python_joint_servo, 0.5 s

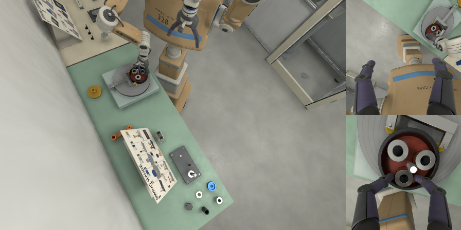R joints 92 2 -123 117 -65 -19 -47, 281 -133 107, 13 -6 -99, -35 -94 1, 45, tips 0 -30 145, 0 31 146. L joints 154 10 -99 98 -84 63 -94, 262 112 531, 0 0 -100, 0 -100 0, 126, tips 0 75 146, 0 -74 147. Torso joints 659. Base. Camera 831 237 1144, -31 -3 -95, -39 91 10
right.servo_j([1.597, 0.037, -2.151, 2.035, -1.140, -0.332, -0.828])
right.gripper.move(0.045)
right.move_thumb(0.000, -0.030, 0.145)
right.move_index(0.000, 0.031, 0.146)
left.servo_j([2.692, 0.171, -1.732, 1.713, -1.473, 1.096, -1.639])
left.gripper.move(0.126)
left.move_thumb(0.000, 0.075, 0.146)
left.move_index(0.000, -0.074, 0.147)
torso.move(0.659)
base.move(0.000, 0.000, 0.000)

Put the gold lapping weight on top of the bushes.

right.servo_j([1.635, 0.049, -2.126, 2.072, -1.157, -0.303, -0.807])
right.gripper.move(0.060)
right.move_thumb(0.000, -0.040, 0.146)
right.move_index(0.000, 0.036, 0.146)
